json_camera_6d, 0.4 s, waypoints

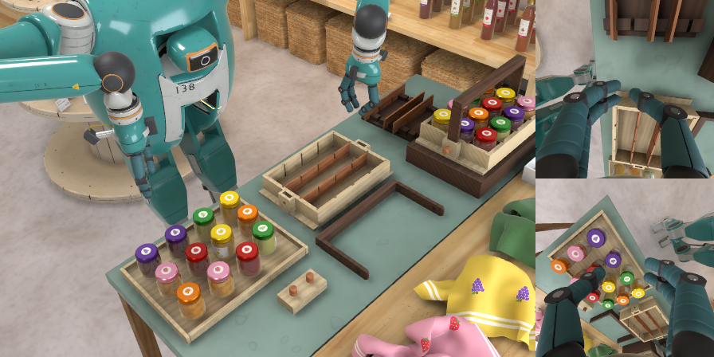R -236 0 1134, 9 75 65, -20 -63 75, 54, tips 0 -36 145, 12 35 146, -12 35 146. L 218 -173 1424, -1 70 72, 68 53 -51, 11, tips 0 15 145, 12 -13 147, -12 -14 147. Base. Camera 1711, -8 -76 -65
{"right": {"position": [-0.236, 0.000, 1.134], "rotation": [-0.975, 0.200, -0.093, -0.200, -0.626, 0.754], "gripper": 0.054, "thumb": [0.000, -0.036, 0.145], "index": [0.012, 0.035, 0.146], "middle": [-0.012, 0.035, 0.146]}, "left": {"position": [0.218, -0.173, 1.424], "rotation": [0.733, -0.484, 0.477, 0.680, 0.529, -0.508], "gripper": 0.011, "thumb": [0.000, 0.015, 0.145], "index": [0.012, -0.013, 0.147], "middle": [-0.012, -0.014, 0.147]}, "base": [0.000, 0.000, 0.000]}

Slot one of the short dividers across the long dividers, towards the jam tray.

{"right": {"position": [-0.236, 0.000, 1.134], "rotation": [-0.975, 0.200, -0.093, -0.200, -0.625, 0.754], "gripper": 0.054, "thumb": [0.000, -0.036, 0.145], "index": [0.012, 0.035, 0.146], "middle": [-0.012, 0.035, 0.146]}, "left": {"position": [0.308, -0.262, 1.516], "rotation": [0.720, -0.496, 0.486, 0.693, 0.533, -0.485], "gripper": 0.011, "thumb": [0.000, 0.015, 0.145], "index": [0.012, -0.014, 0.147], "middle": [-0.012, -0.013, 0.146]}, "base": [0.000, 0.000, 0.000]}
